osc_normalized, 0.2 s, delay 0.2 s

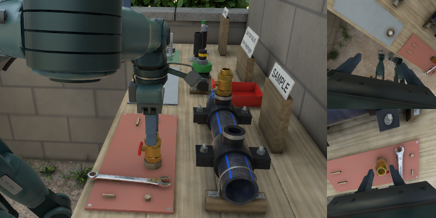R 392 -212 82, 1 0 -100, -35 -94 0, 45. L 416 204 263, 0 0 -100, 0 -100 0, 110. Base. Camera 237 -776 413, 27 86 -42, 95 -30 1

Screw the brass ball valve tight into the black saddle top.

[0.004, 0.001, -0.006, 0.000, 0.000, 0.000, 0.18, 0.000, 0.000, 0.000, 0.000, 0.000, 0.000, -1.00, 0.000, 0.000, 0.000]
